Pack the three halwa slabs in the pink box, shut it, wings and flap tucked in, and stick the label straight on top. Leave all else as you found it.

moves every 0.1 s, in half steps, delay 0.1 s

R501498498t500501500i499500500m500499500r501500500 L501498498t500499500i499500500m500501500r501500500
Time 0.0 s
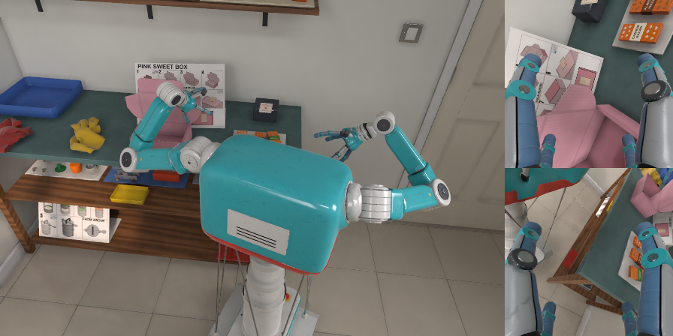C540 R575697513425565512518502598126t500427623i572500623m500572623r428500623e656708470 L448691576530562572585518450126t500573623i573500623m500427623r427500623e397718518

R504500499511492493500t500509500i491500500m500491500r509500500 L514498502492496491500t500491500i491500500m500509500r509500500e491482501
R513502500524480482500t500512500i488500500m500488500r512500500 L539500510481488475500t500488500i488500500m500512500r512500500e480456502
R518504502534472477500t500511500i489500500m500489500r511500500 L554500515471484464500t500489500i489500500m500511500r511500500e477440506
R522506503537470476500t500508499i491500499m500491499r509500499 L558502514470482461500t500498501i495500501m500505501r505500501e490450518
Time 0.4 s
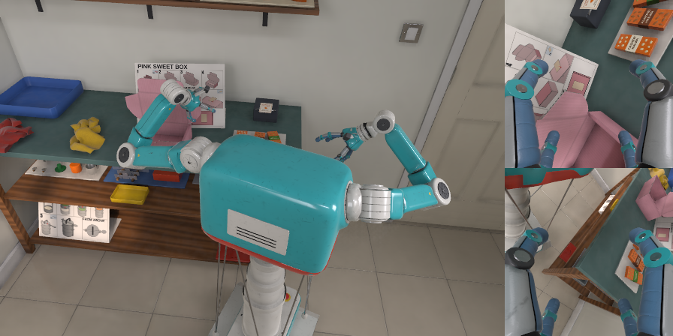C540 R578698514430570514505486599109t500439623i561500624m500561624r439500624e656707471 L455692578534566567590498455109t500561623i561500623m500439623r439500623e394710519

R523506501537468476500t500506500i496500500m500496500r504500500 L559502512470482463500t500487502i479500502m500521502r521500502
R521504500535468475500i496500500m500496500r504500500 L557500512469480465500t500501500i498500500m500502500r502500500
R521502500534468473500t500503501i487500500m500487500r513500500 L558500510466478467500t500501499
R523502501532466472500t500498500i499500500m500499500r501500500 L556500507466476468500t500501499i499500499m500501499r501500499
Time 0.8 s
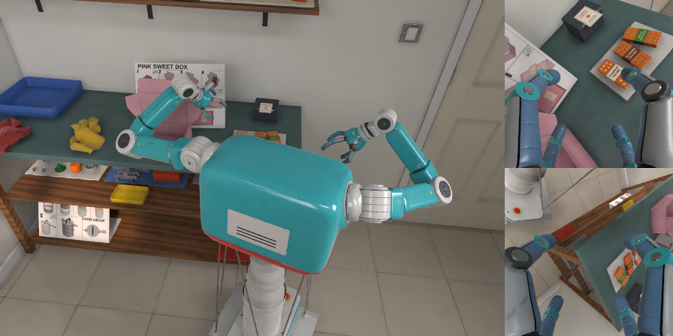C540 R583700514440578518477462590096t500445624i554500624m500554624r446500624e657705471 L468694580543571556590466474099t500559624i554500625m500446625r446500625e396702526

R525502501532464472500t500504500i491500500m500491500r509500500 L555500507465476472500t500500499i505500499m500495499r495500499
R525502499529464473500t500500499i505500500m500505500r495500500 L555498505464474474500
R525500499530464472500 L554498502463472476500i505500499m500495499r495500499
R525500499528464471500e514472490 L550498501465470479500e521462534
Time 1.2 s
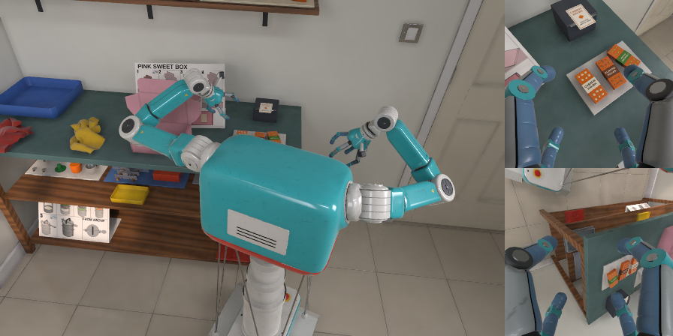C540 R589702515452585522446452569094t500446623i552500624m500552624r448500624e658702471 L480695581546576545584446504102t500558623i558500624m500442624r442500624e398692534

R525498499526464470500e517464484 L546498502464468480500e524466537
R527496500524462470500e515466486 L546498500464466482500e529470541
R527496500522462471500e516460482 L544498499465464485500
R528496498520462471500e514464481 L540500498466464487500
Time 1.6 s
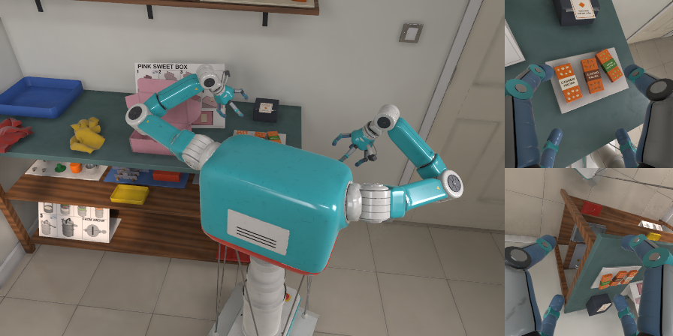C540 R595702515465590526420456542097t500445623i555500624m500555624r445500624e661694467 L490695581546581536572442539103t500558623i559500623m500441623r441500623e405685542

R528496498520460469500e511472485 L536500499468462490500
R528494498518460468500e511470485 L534498498469460492500
R530492499516460467500e512466483 L532498499469458492500
R530492497515460467500e509474486 L527498500471456493500
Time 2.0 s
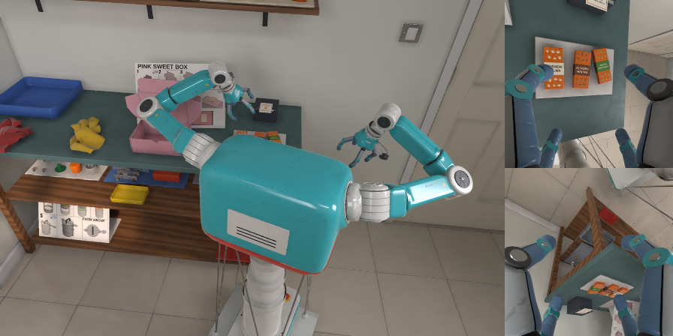C540 R601701515478593530404474510097t500445623i555500624m500555624r445500624e664688464 L498696581541586529552451570103t500558623i559500623m500441623r441500623e414684551

R528490496513460466500e510466482 L523498499474456496500
R530490497513460466500e509462478 L521498500476456497500
R531488495511458466500e509468478 L520498502476454497500
R529488494508458467500e506472481 L516498501477454499500
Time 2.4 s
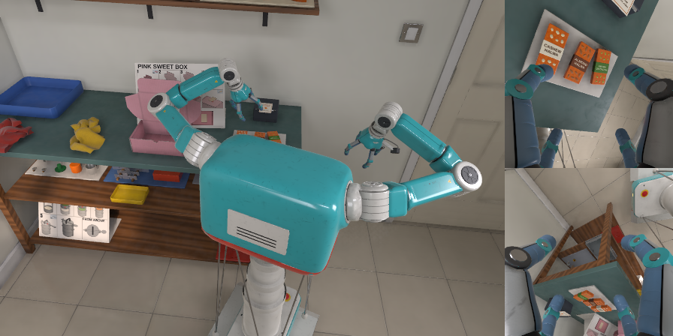C540 R608700515492594534402499479097t500445623i555500624m500555624r445500624e665681460 L502697582534590525523466591103t500558623i559500623m500441623r441500623e422683557

R530486497506460466500e504464480 L516498501479452500500e532482518
R531486495507460464500e503468478 L515498500479452500500e525476514
R523490494504470474500e505480485 L508496500485464500500e514484509
R509494497502486488500e502494494 L504496501494484500500e507494504
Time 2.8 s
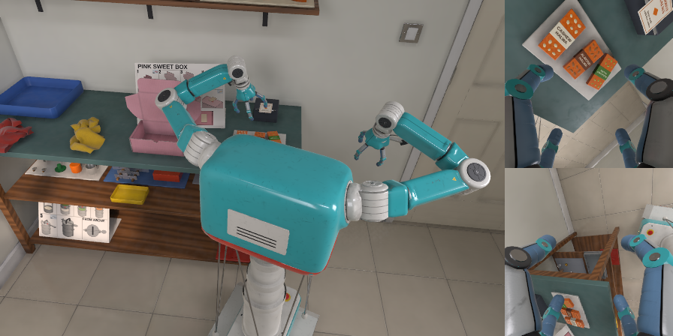C540 R615698514504593537414522453097t500445623i555500624m500555624r445500624e666675456 L505697582526594522492479598103t500558623i559500623m500441623r441500623e427679560

hold
hold
hold
hold
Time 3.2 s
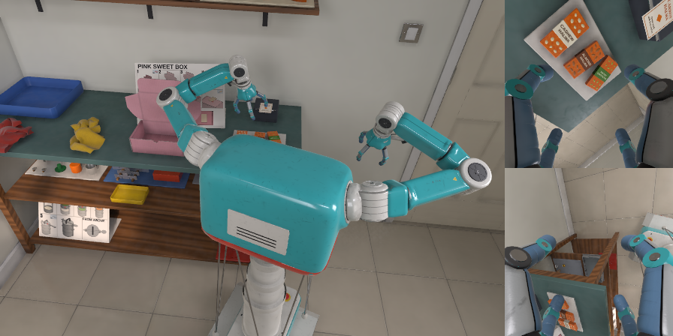C540 R615698514504593537415523452097t500445623i555500624m500555624r445500624e666675455 L505697582526594522491480598103t500558623i559500623m500441623r441500623e428679560

L499494497
R499494497 L499492496
hold
hold
hold
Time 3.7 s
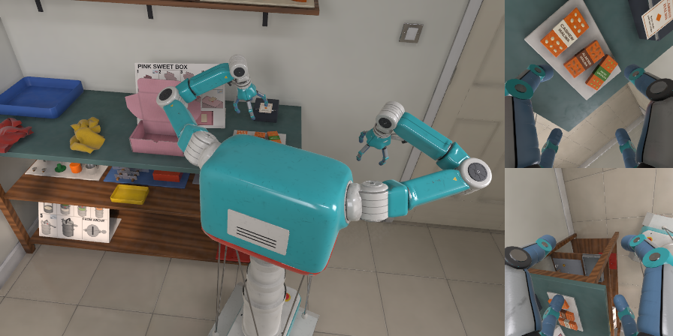C540 R615698514504593537415523452097t500445623i555500624m500555624r445500624e666675456 L505696582526594522491480598103t500558623i559500623m500441623r441500623e428678560

hold
B498500496
B495500490
B493500482
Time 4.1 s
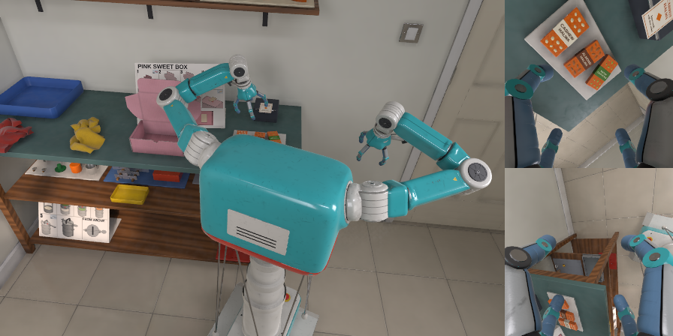C540 R615698513505593537415523453097t500445623i555500624m500555624r445500624e666675453 L506697582526594521492480598103t500558623i559500623m500441623r441500623e428678560

B490500474
R501496496 B486499467
B483498460
L499496497 B480497452
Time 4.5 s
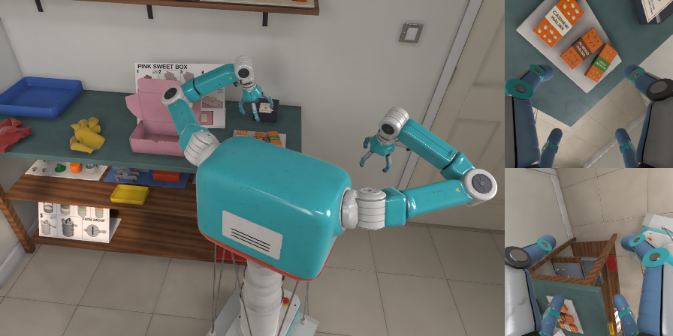C540 R616698500507593536411523460097t500445623i555500624m500555624r445500624e662674438 L512696578528594519499480598103t500558623i559500623m500441623r441500623e433678563

B478497443
L501498498 B476496432
R501498498 L503498499 B473496422
B470495411
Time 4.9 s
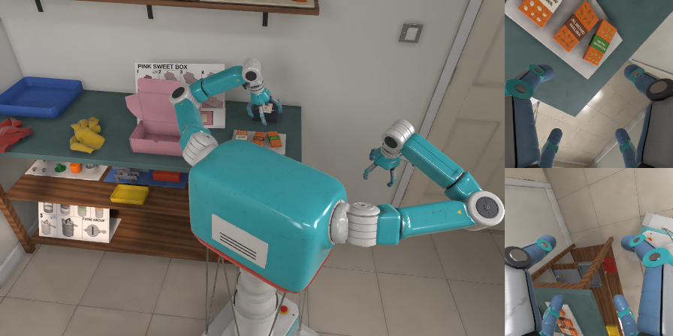C540 R616698480512593535407523471097t500445623i555500624m500555624r445500624e653675412 L523697570530594516512480597103t500558623i559500623m500441623r441500623e442679565

L501496498 B469494404
R499496497500502500500 B469493401
L502498501 B468492395
L500496500498502499500 B466491391
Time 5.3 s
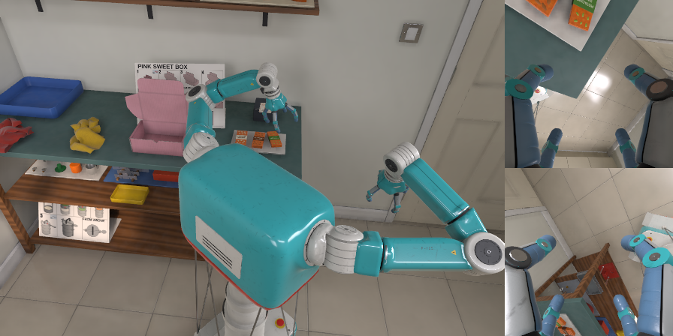C540 R611698448519593532403523492097t500445623i555500624m500555624r445500624e634674374 L540697556533594509532480593103t500558623i559500623m500441623r441500623e460679568

R499496497 L499496497 B464489391
B463487389
B463486386
B463484386
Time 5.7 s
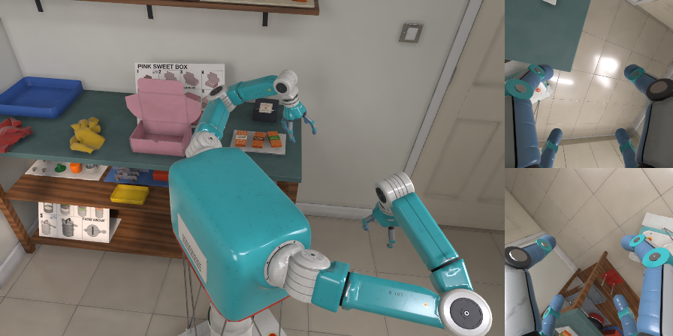C540 R599698415526593526404523515097t500445623i555500624m500555624r445500624e604674338 L555696536534594500554481582103t500558623i559500623m500441623r441500623e481679567

B461483385
B461481387
B462479389
R500498500 B463477390
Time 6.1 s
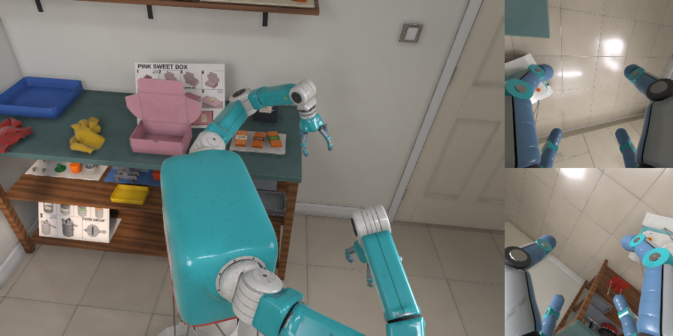C540 R580698385532593519411523538097t500445623i555500624m500555624r445500624e565674309 L567696514533594492572481567103t500558623i559500623m500441623r441500623e502679562

R500498500 B464475391
B464473393
B465471397
B466469401
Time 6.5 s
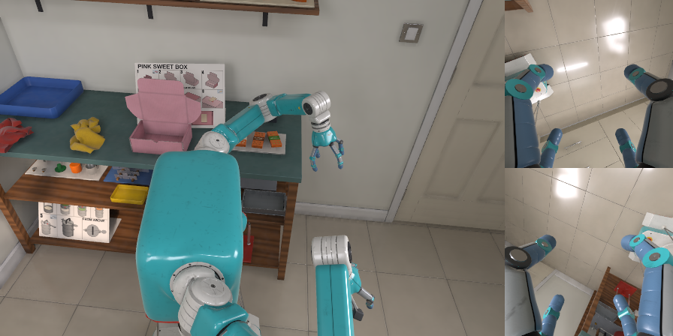C540 R556698363535593511422523558097t500445623i555500624m500555624r445500624e525674292 L573696491530594484585481548103t500558623i559500623m500441623r441500623e521679552

B468467407
B469465411
B472464416
B475462422
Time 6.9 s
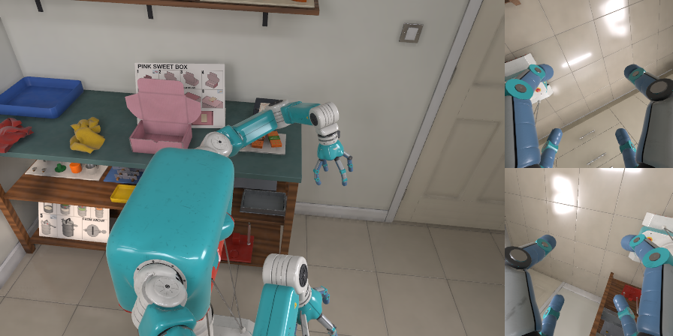C540 R535698349537593505433523571097t500445623i555500624m500555624r445500624e492674285 L574696473527594479592481533103t500558623i559500623m500441623r441500623e533679542

B478460428
B482459435
L499496502 B486458441
R502498501 B491457448
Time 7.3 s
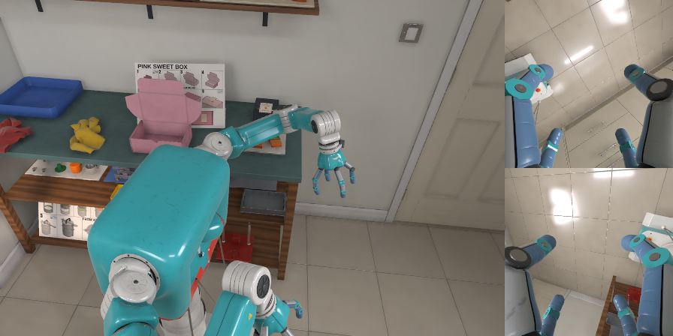C540 R519698343537593501441523577097t500445623i555500624m500555624r445500624e469674284 L571696462524594477596481522103t500558623i559500623m500441623r441500623e539679535

L499498502 B495456455
R500496500500498500500 L497498501501498498500 B499456462
R497496501
L498496499500500500500
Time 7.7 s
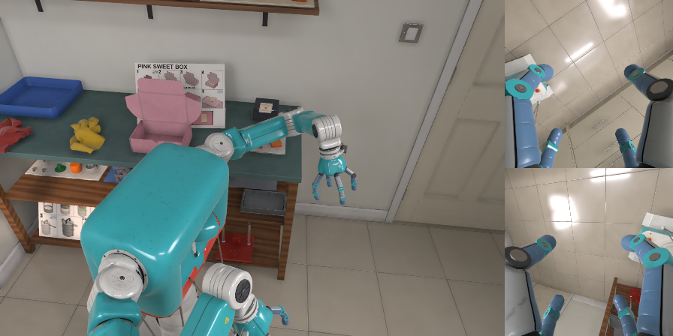C540 R511697339537593498447523582097t500445623i555500624m500555624r445500624e456674284 L572696453524594475597480515103t500558623i559500623m500441623r441500623e546679528

R504498501
hold
R497494503
hold
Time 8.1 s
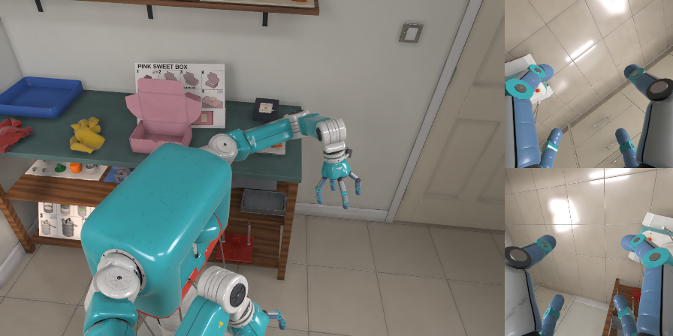C540 R512697339537593498447523581097t500445623i555500624m500555624r445500624e457674284 L573696453523594475597480515103t500558623i559500623m500441623r441500623e546679529

hold
hold
hold
B500500500
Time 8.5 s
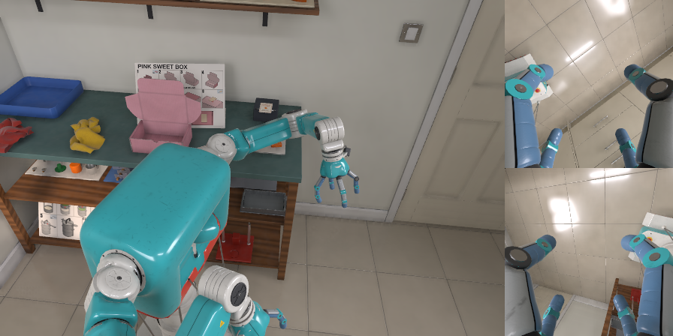C540 R512698339537593498447523581097t500445623i555500624m500555624r445500624e457675284 L572696453523594475597480515103t500558623i559500623m500441623r441500623e545679529

B498500503
B497500513
B495499526
L503500503 B490500526
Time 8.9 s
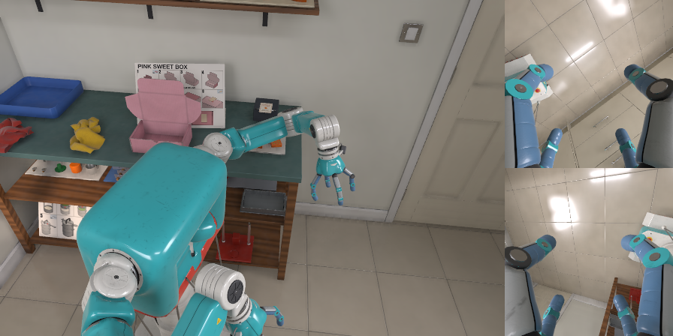C540 R512698342537593500444523579097t500445623i555500624m500555624r445500624e459675285 L569697458524594476596480519103t500558623i559500623m500441623r441500623e539679533

R497496501 B485501530
B480502536
B476503546
B473504556
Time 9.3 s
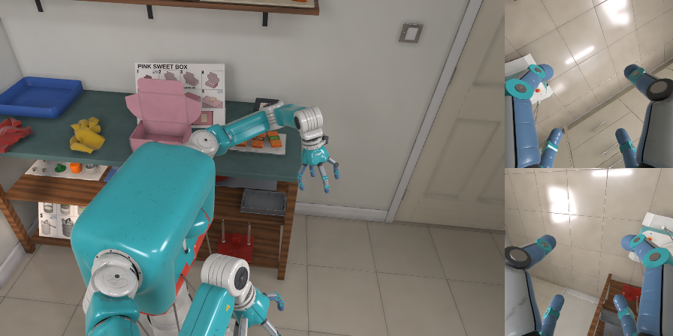C540 R512698351537593503436523573097t500445623i555500624m500555624r445500624e465675289 L556696472526594478594480528103t500558623i559500623m500441623r441500623e519679544

B470504566
L499498502 B466505578
R499496502 L497496503 B463505588
R499496502 B461506598
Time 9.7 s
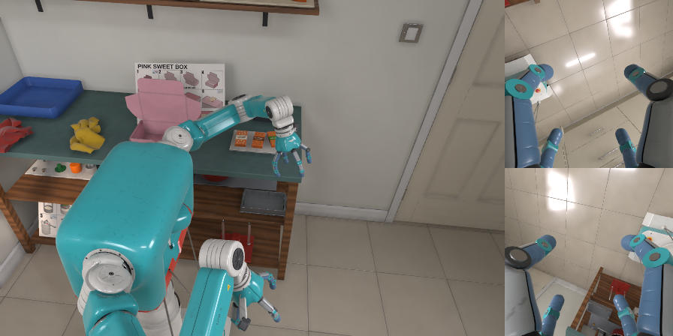C540 R509698364536593509426523563097t500445623i555500624m500555624r445500624e472675296 L534696491529594483588480542103t500558623i559500623m500441623r441500623e486679556

L499496502 B460507606
L497498501500498500500 B459508610
R500496500500498500500 B458509612
L498496499 B457511612
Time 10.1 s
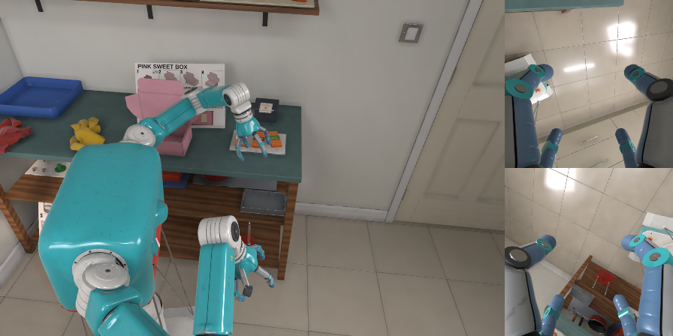C540 R505698384533593517413523543097t500445623i555500624m500555624r445500624e485675309 L499697513533594490576480562103t500558623i559500623m500441623r441500623e438679565

B457513611
R498498499 B459514611
B460516610
R500498500 B463518608
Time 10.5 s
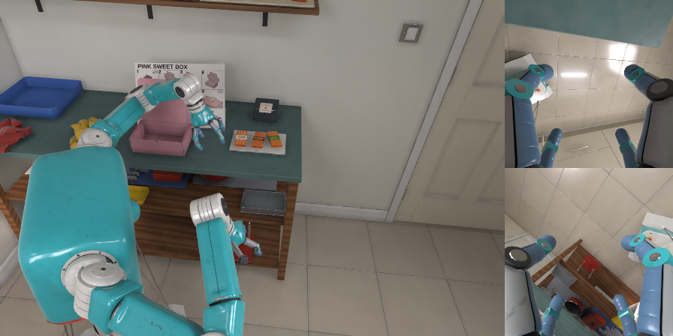C540 R495697403528593525405523521097t500445623i555500624m500555624r445500624e494675325 L459696527534594498559480578103t500558623i559500623m500441623r441500623e387678563

B465519606
B466520602
B468522597
B470524591
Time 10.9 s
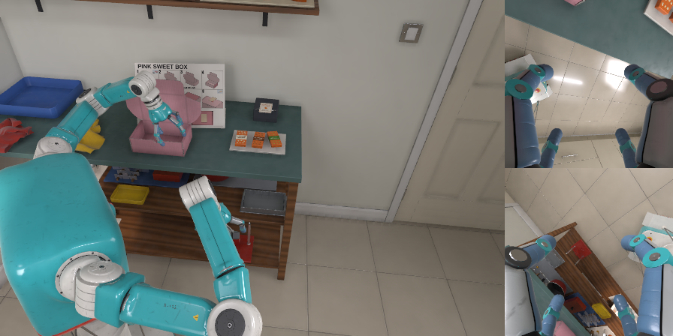C540 R484698418522593530403523501097t500445623i555500624m500555624r445500624e499675341 L423696531534594505541480589103t500558623i559500623m500441623r441500623e345678551

B473525585
B476526580
B479527572
R501498498 L502498501 B482528565
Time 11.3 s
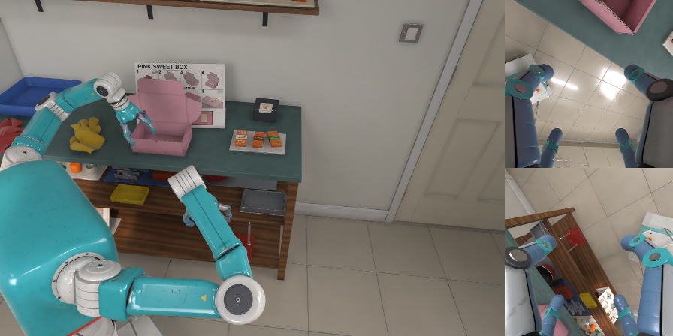C540 R475698427517593533404523486097t500445623i555500624m500555624r445500624e501675354 L398696530533594510527480594103t500558623i559500623m500441623r441500623e318678539

L502498501 B485529557
R501498498500502500500 B489530549
L503498499500502500500 B494531541
hold
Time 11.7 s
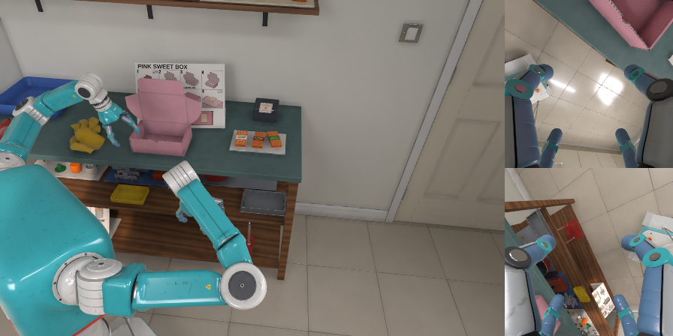C540 R470698434514593534405523478097t500445623i555500624m500555624r445500624e504675364 L383696529531594513518480596103t500558623i559500623m500441623r441500623e303679530

L501498503
hold
R500494494
hold
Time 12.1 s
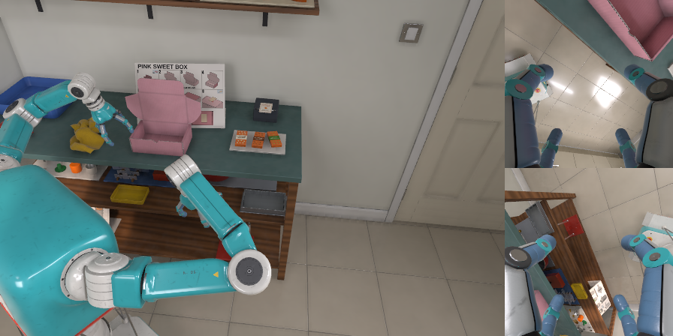C540 R470698436513593534406523476097t500445623i555500624m500555624r445500624e505674367 L381696530531594514517480597103t500558623i559500623m500441623r441500623e301679529

hold
R499498497
hold
hold
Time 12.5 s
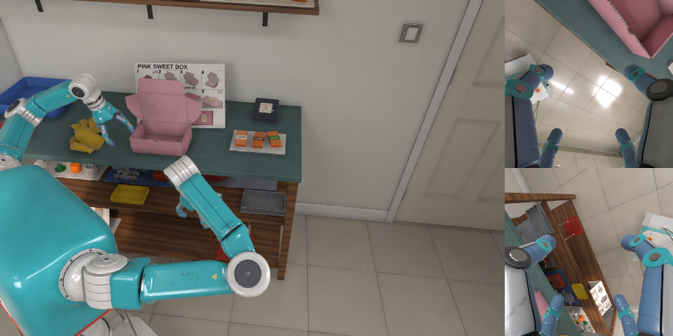C540 R470697436514593535406523476097t500445623i555500624m500555624r445500624e504674366 L382696530531594514517480597103t500558623i559500623m500441623r441500623e301679529

hold
B501500502
B507500509
B516500525
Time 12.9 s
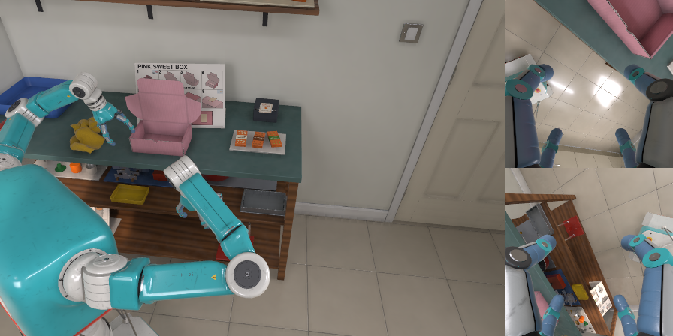C540 R471697437514593535406523476097t500445623i555500624m500555624r445500624e506674368 L382696531531594514517480597103t500558623i559500623m500441623r441500623e301679530

L497498503 B525501536
B534501534
R502498501 B541502541
B548504552
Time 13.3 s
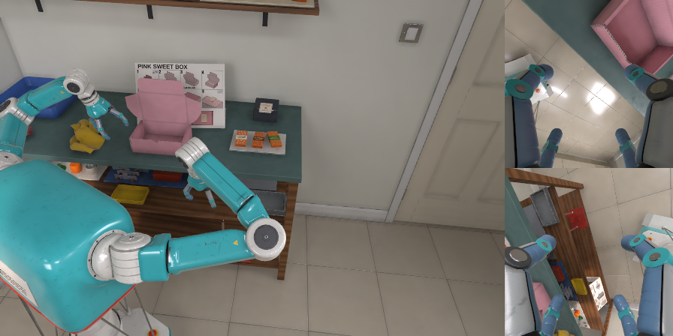C540 R473697464508593536410523462097t500445623i555500624m500555624r445500624e518674401 L371696543529594519502480598103t500558623i559500623m500441623r441500623e291679531

B553505559
R499498504 L497498501 B557507561
B558508558
B557510554
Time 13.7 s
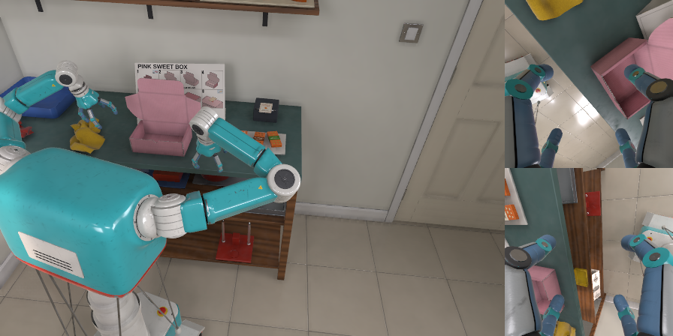C540 R470698508500593537422523442097t500445623i555500624m500555624r445500624e528675456 L352696561524594525479480596103t500558623i559500623m500441623r441500623e278679530

B554511551
L499496497 B550513545
B544515537
B536516527
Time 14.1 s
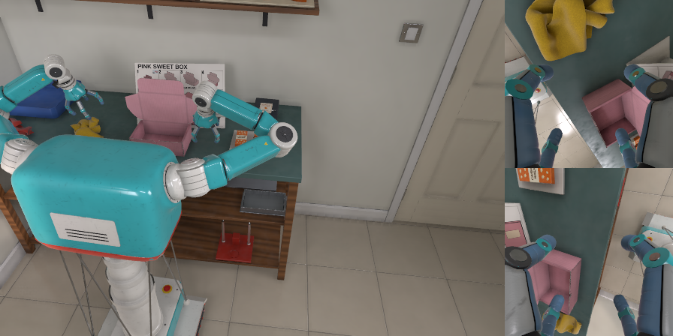C540 R460698546492593536435523428097t500445623i555500624m500555624r445500624e528675507 L334697575518594529461481590103t500558623i559500623m500441623r441500623e268679528

R500494494 B528518516
R502494492 L503494497 B520519504
R500496494 L501494496 B510520492
hold
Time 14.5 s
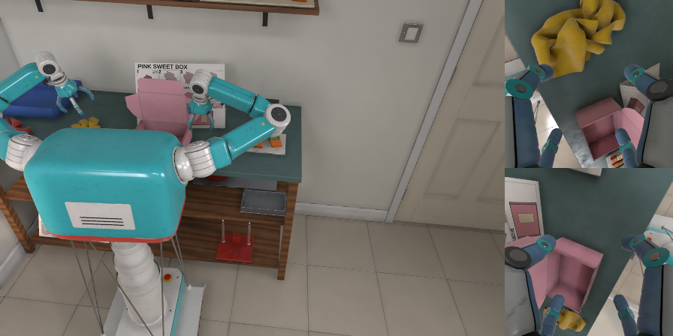C540 R456698559490593535440522423097t500445623i555500624m500555624r445500624e526674525 L328697581517594530455481587103t500558623i559500623m500441623r441500623e265678530

R502496492
hold
hold
hold
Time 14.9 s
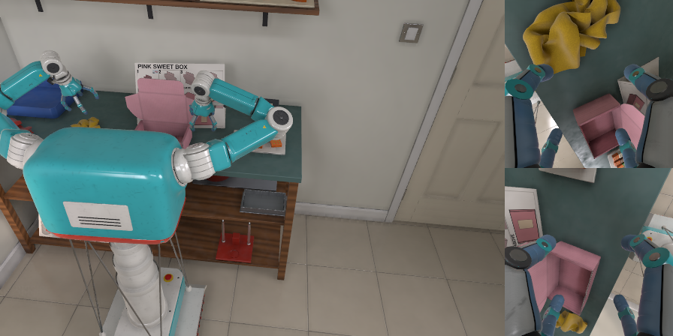C540 R458698557491593536438523425097t500445623i555500624m500555624r445500624e527674521 L331696581517594529457480588103t500558623i559500623m500441623r441500623e266678533

hold
hold
hold
R500496500
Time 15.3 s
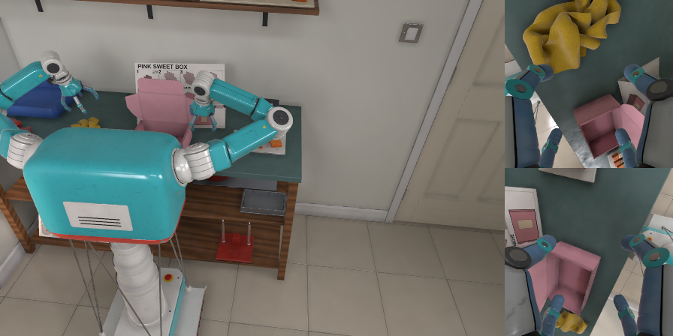C540 R458698557491593536438523425097t500445623i555500624m500555624r445500624e527675521 L331696581517594529457480588103t500558623i559500623m500441623r441500623e266679532

R501498498 B500500500
R517508512499502497500
R543520538498506493500
R561530559497510491500
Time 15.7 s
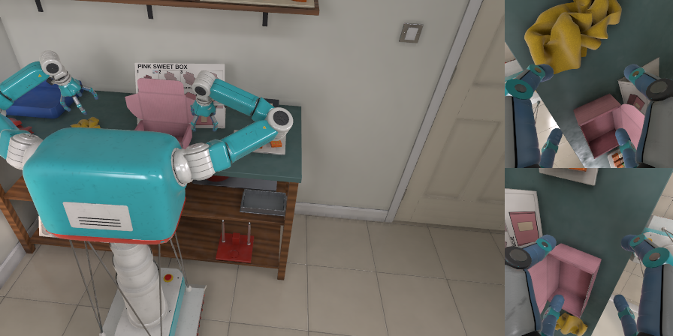C540 R462700561493593535437524426097t500445623i555500624m500555624r445500624e528676520 L330696580517594530457480588103t500558623i559500623m500441623r441500623e266679532

R568532563497512491500 L502498501
R567532561497510491500
R568532559496508492500
R567530561494508494500
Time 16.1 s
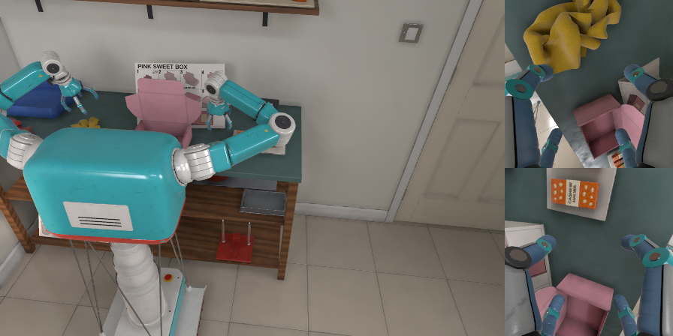C540 R476708574502595532434525430097t500445623i555500624m500555624r445500624e530679517 L331696581517594529457480588103t500558623i559500623m500441623r441500623e266679532

R567530561492508498500
R565530560490508499500
R564532562490508499500
R546522546494504498500
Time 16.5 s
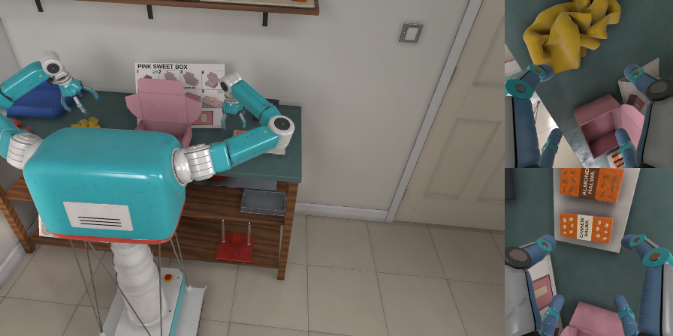C540 R491715588505597525430521432097t500445623i555500624m500555624r445500624e528683519 L331696581517594530457480588103t500558623i559500623m500441623r441500623e266679532

R521508519498502499500
hold
hold
hold
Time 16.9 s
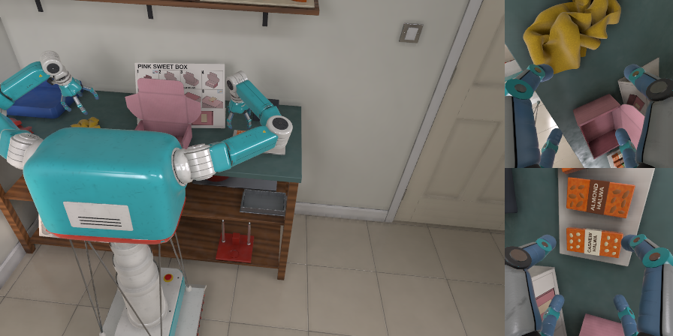C540 R494717591505597524429520432097t500445623i555500624m500555624r445500624e528683520 L331696581517594530457480588103t500558623i559500623m500441623r441500623e266679532

hold
R502526507487502502500t500501501i499500500m500499500r501500500
R505556516473506506500
R505570518470506508500t500501500
